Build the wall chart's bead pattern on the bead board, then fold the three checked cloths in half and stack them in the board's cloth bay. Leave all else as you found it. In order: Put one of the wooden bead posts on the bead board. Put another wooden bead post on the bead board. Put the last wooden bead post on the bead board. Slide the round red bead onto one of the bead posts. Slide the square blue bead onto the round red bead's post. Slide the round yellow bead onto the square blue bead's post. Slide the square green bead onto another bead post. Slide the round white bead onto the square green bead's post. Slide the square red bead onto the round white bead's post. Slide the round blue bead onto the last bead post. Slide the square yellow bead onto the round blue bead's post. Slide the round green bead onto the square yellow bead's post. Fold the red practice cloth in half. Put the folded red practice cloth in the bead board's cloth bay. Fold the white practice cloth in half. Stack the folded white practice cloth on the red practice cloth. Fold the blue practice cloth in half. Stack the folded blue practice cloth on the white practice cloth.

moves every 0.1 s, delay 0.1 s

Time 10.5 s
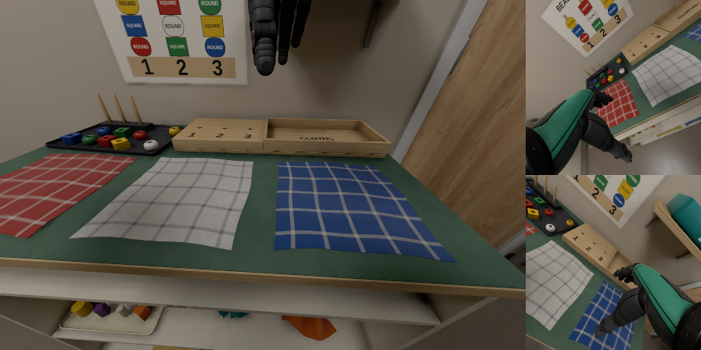C534 R502499310500600500499500600096t515488623i521606624m504606625r487607622l472604602e578486266 L410499273500600501502501400096t515512623i521394624m504394625r487393622l472396602e379507194 E499509

hold
E510492
E535473
E567448
E594428
E602422
E588433
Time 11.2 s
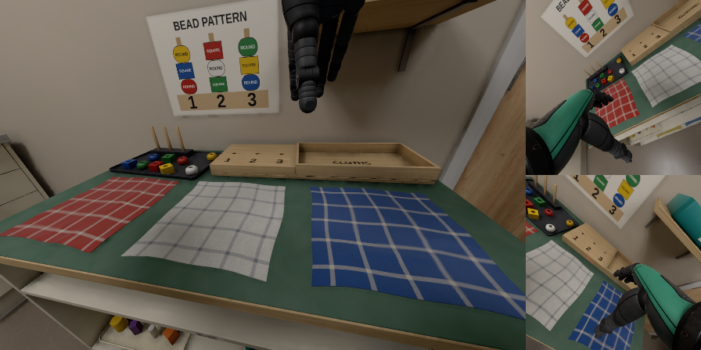C528 R512505305500600500513500599096t515488623i521606624m504606625r487607622l472604602e581492251 L417505282500600501488501401096t515512623i521394624m504394625r487393622l472396602e375513208 E511499

E557456
hold
hold
hold
hold
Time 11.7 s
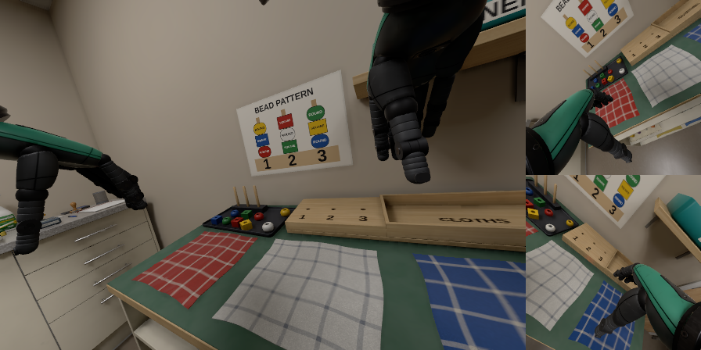C509 R537511298500600500543500590096t515488623i521606624m504606625r487607622l472604602e585498225 L439511306500600501457501410096t515512623i521394624m504394625r487393622l472396602e375519250 E528486

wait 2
R503502498500498500500
R507505496500496500500
R513509494500494500500
R518511493500491500500 L500499499
R524515491500489500500
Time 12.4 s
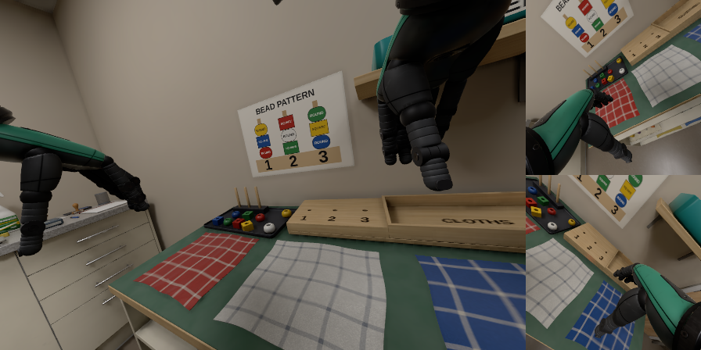C509 R539513297500600500540500592096t515488623i521606624m504606625r487607622l472604602e587500222 L438512308500600501456501410096t515512623i521394624m504394625r487393622l472396602e374520252 E529486

R528518489500487500500
R530520487500485500500
R531520487500484500500
R531520487500485500500
R531521487500485500500
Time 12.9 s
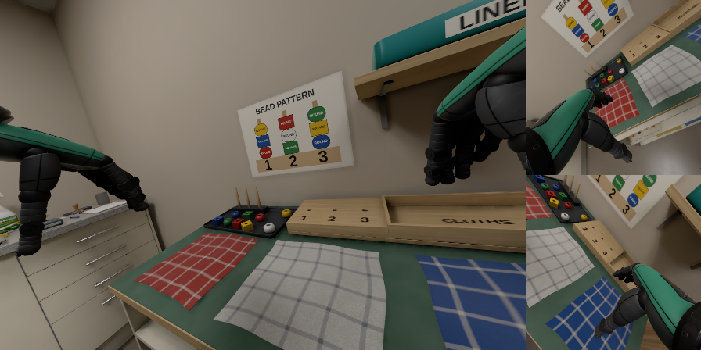C509 R551521292500600500520500598096t515488623i521606624m504606625r487607622l472604602e601512212 L438511307500600501456501410096t515512623i521394624m504394625r487393622l472396602e374520252 E529486

R530521487500485500500
R531521487500485500500e515522470
R530520487500485500500
R529519488500485500500
R525517490500487500500
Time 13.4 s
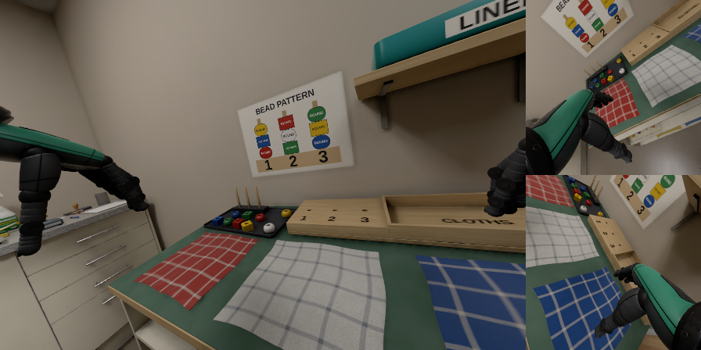C509 R568533285500600500491500600096t515488623i521606624m504606625r487607622l472604602e610525197 L438511307500600501456501410096t515512623i521394624m504394625r487393622l472396602e374520252 E529486

R521514492500490500500
R515510494499493500500
R511506495500495500500
R506503497500497500500
hold
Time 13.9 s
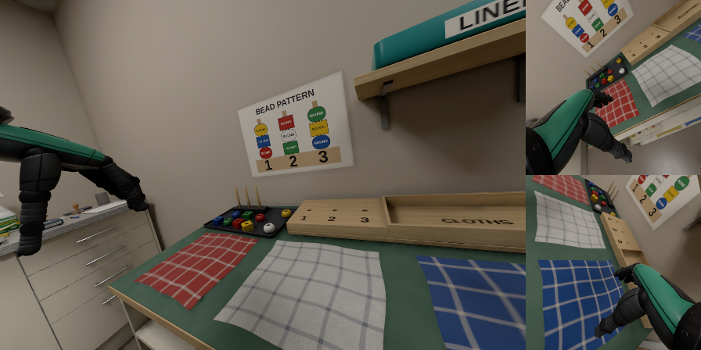C509 R577540281500600500474500597096t515488623i521606624m504606625r487607622l472604602e612531189 L438511307500600501456501410096t515512623i521394624m504394625r487393622l472396602e374520252 E529486

hold
hold
R499496499 L500497499
R499488498e499498504 L499489498501500500500e499494503
R499479498501500500500e498493505 L498480496e497486503
R498471498e496487506 L498472496501500499500e496476500
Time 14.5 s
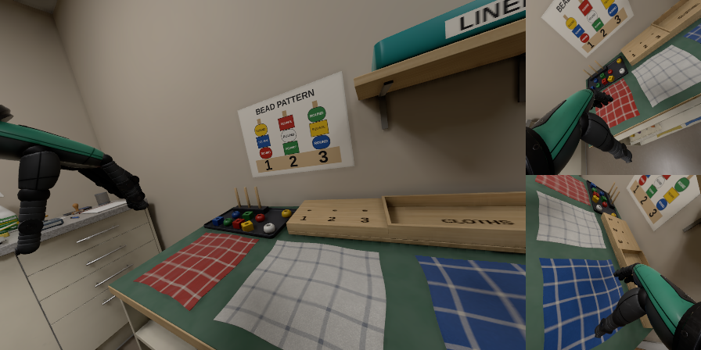C509 R578539280500600500473500596096t515488623i521606624m504606625r487607622l472604602e612532189 L438510307500600501456501410096t515512623i521394624m504394625r487393622l472396602e374519252 E529486

R498470498e495485507 L499471497e497470496
R499475499500500499500e494492512 L500475499e497471496
R499476499e492501518 L500478501e497473496
R498472497501500499500e492496512 L501480502e496474496
R497464493503500499500e493481501 L500480501e496474496
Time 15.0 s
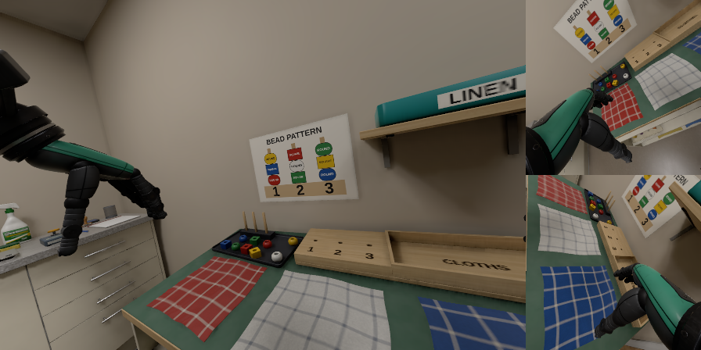C505 R582541286501600502474499596096t515488623i521606624m504606625r487607622l472604602e614544201 L443513314501600502455502411096t515512623i521394624m504394625r487393622l472396602e377522259 E529486

R495456489504500498500e495469493 L500479500e497473496
R495459489504500498500e495468491 L500481500e497475497
R496466491503500498500e496470489 L501486502500500500500e497477499
R497479495e497478490 L502493503499500501500e497485502
L502499503
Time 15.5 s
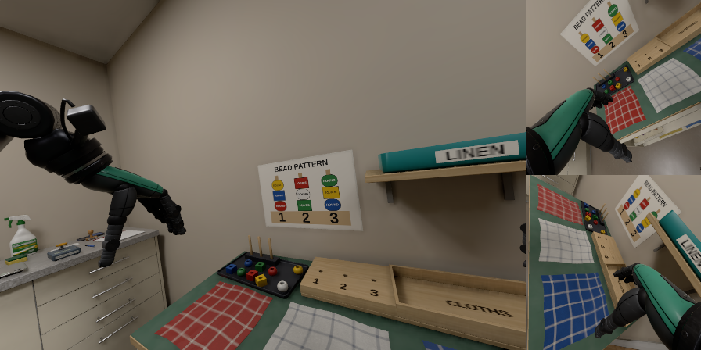C500 R587542288504600507475494596096t515488623i521606624m504606625r487607622l472604602e617552205 L450524322501600501454501411096t515512623i521394624m504394625r487393622l472396602e382529265 E529486

hold
hold
hold
hold
L499498499 B500502498
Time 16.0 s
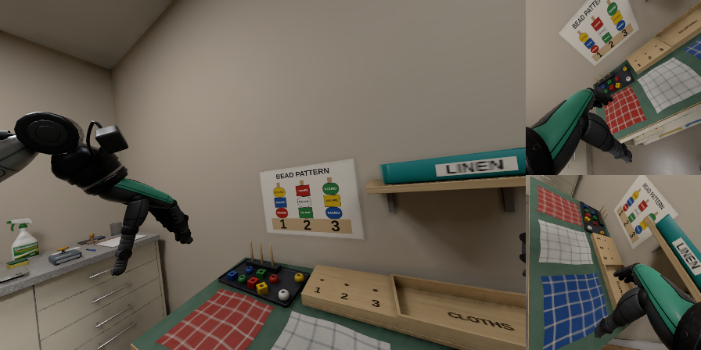C499 R586543293504600507475494597096t515488623i521606624m504606625r487607622l472604602e615551208 L450526329500600500453500412096t515512623i521394624m504394625r487393622l472396602e380529272 E529486

B503510489
B507523476
B511536463
B515546452
B518554443
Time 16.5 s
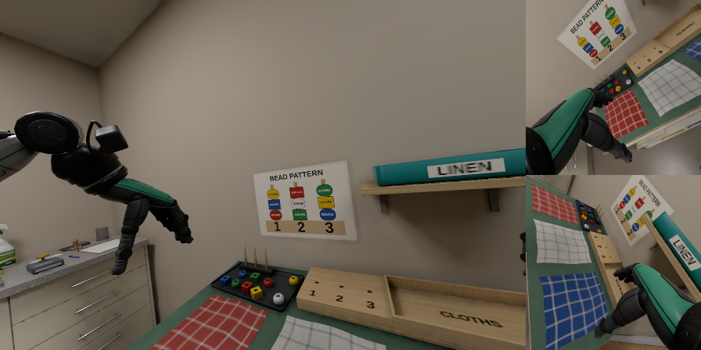C499 R587543291504600508478493597096t515488623i521606624m504606625r487607622l472604602e613551206 L451526331499600501451501413096t515512623i521394624m504394625r487393622l472396602e380530277 E529486

B521560436
B522563432
B522563432
B521561435
B519556441
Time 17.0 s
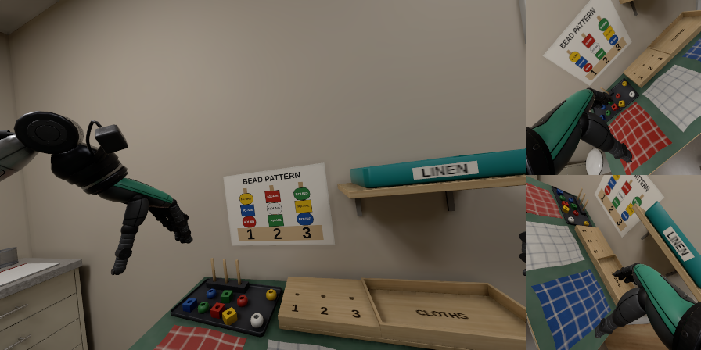C500 R587538294504600507478494597096t515488623i521606624m504606625r487607622l472604602e614547208 L452521334500600501451500413096t515512623i521394624m504394625r487393622l472396602e382525279 E529486

B516548450
B512537461
B508525474
B503512487
hold
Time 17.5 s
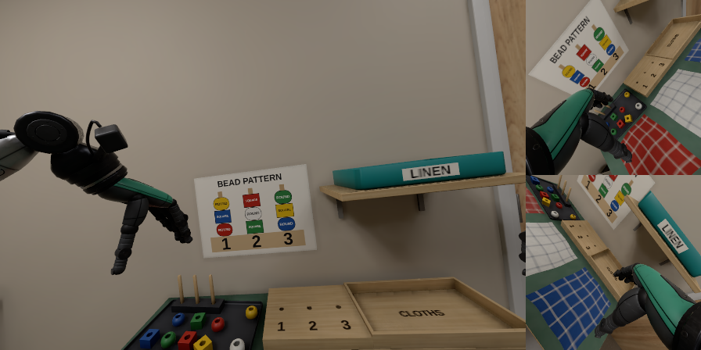C499 R586541293504600507476494597096t515488623i521606624m504606625r487607622l472604602e615550208 L450525331500600500452500412096t515512623i521394624m504394625r487393622l472396602e381528274 E529486

hold
hold
hold
hold
hold
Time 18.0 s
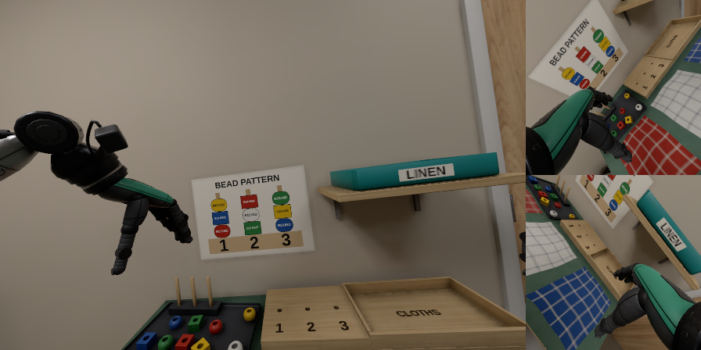C499 R586541293504600508476494597096t515488623i521606624m504606625r487607622l472604602e615550209 L450525330500600501453501412096t515512623i521394624m504394625r487393622l472396602e380528274 E529486

hold
hold
hold
hold
E501507
E503529
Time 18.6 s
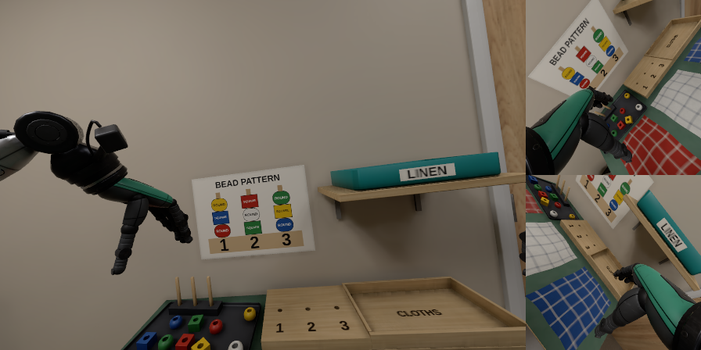C499 R586541293504600508476494597096t515488623i521606624m504606625r487607622l472604602e615550209 L450525330500600501453500412096t515512623i521394624m504394625r487393622l472396602e381528274 E529486

E506561
E508591
E510606
E509599
E507571
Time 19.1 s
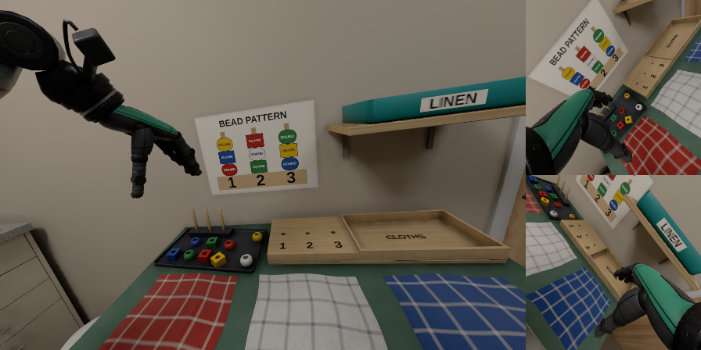C516 R589529287504600507478494597096t515488623i521606624m504606625r487607622l472604602e616538202 L453513327500600501451500413096t515512623i521394624m504394625r487393622l472396602e383516272 E531506

hold
hold
hold
hold
hold
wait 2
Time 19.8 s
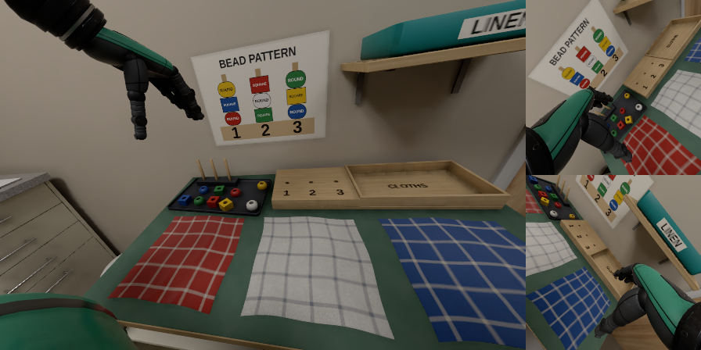C530 R592529288504600507480494598096t515488623i521606624m504606625r487607622l472604602e617538202 L457513331500600501449500414096t515512623i521394624m504394625r487393622l472396602e386516277 E532517

hold
Li501500500r500513502l500503502
Li502500500m501500500r501546492l502524507
Lm502500500r502561468l506556494
Li502500500m502500500r502550450l507561465
Lr501521456l504539454
Lr501505475l502510464
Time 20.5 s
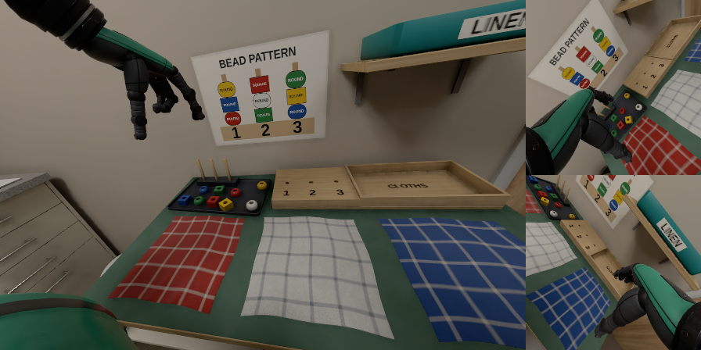C530 R592529288504600507480494598096t515488623i521606624m504606625r487607622l472604602e617538202 L457513330500600501449500414096t515512623i523394624m506394625r489455592l477451597e386516277 E532517

Ll500500488
Lt500499500i500503501m500501500r501500496l501499495
L499501502t500494501i500510501m500507500
L497503505500499500500t500489501i500515501m500512500
L494507511500498500500t500485501i500512500m500512500l500500499
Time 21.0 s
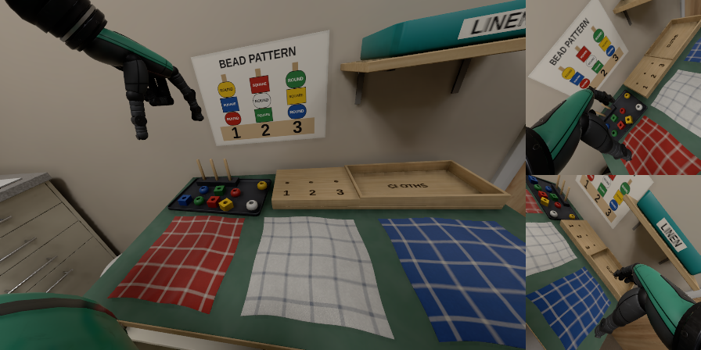C530 R592529288504600507480494598096t515488623i521606624m504606625r487607622l472604602e617538202 L457513331500600501449500414096t515510623i524399625m506396625r490460567l479461561e386516278 E532517

L492510515500497500500t500487500i500510499m500512500
L490513520500496500500t500488500i500511500m500512500
L488515524500495500500t500487500i500512500m500512500
L486517528500494500500t500487500i500513500m500512500
L485517529500494501500t500489500i500505500m500512500
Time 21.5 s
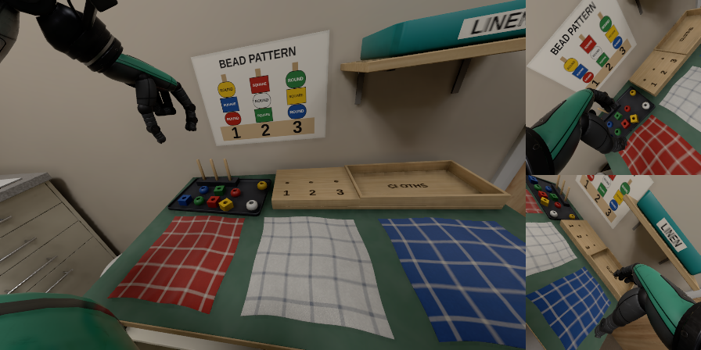C530 R592529288504600507480494598096t515488623i521606624m504606625r487607622l472604602e617538202 L452519341500600500455500411054t515488624i524421625m506417625r490460566l479461560e386523281 E532517

L486518529500494501500t500497500i500505500m500505500e501511506
L486518528500494500500t500498500m500505500e499503499
L485517528501494500500t500497500i500503500e498501497
L484518529501494500500t500494499i500502499m500504499r500500499l500500499e499500498
L485517529501494500500t500501500i500501500m500501500e502505505
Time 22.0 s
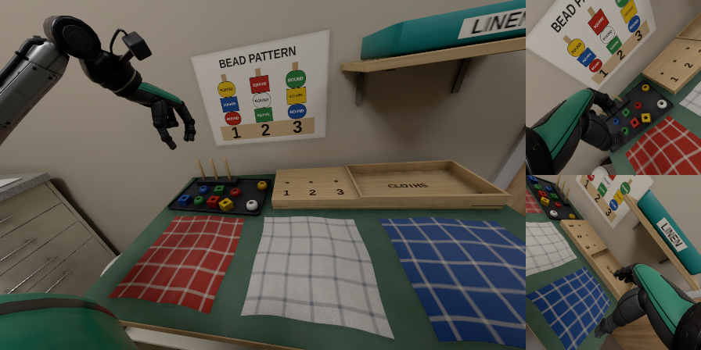C530 R592529287504600507480494598096t515488623i521606624m504606625r487607622l472604602e617538202 L445528356500600500465500406037t515480624i524428625m506428625r490460566l479461560e386527284 E532517

L485518529500494500500t500500501i500499500e503508507
L486518529500494500500t500501500i500499500e505510510
L486518529500494501500t500499500r500500501e506512511
L486517529501494501500e508516514
L486517529501494500500l500500501e510520516
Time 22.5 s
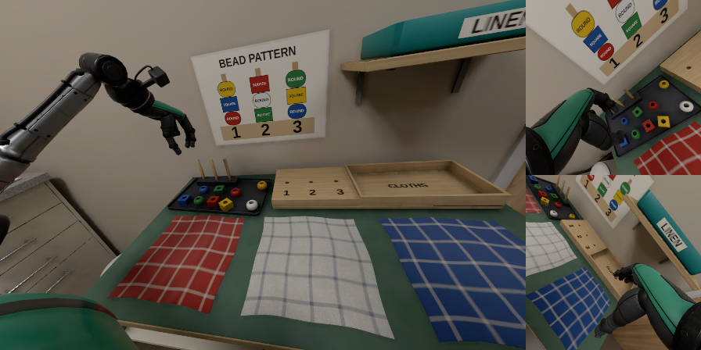C530 R592529288504600507480494598096t515488623i521606624m504606625r487607622l472604602e617538202 L437537370500600500474500403036t515479624i524428625m506428625r490460566l478461559e388532288 E532517

L486518529500494500500e513522519
L487518529500494500500e515521519
L488517530500495501500
L489518530501495501500
L491516530501496501500
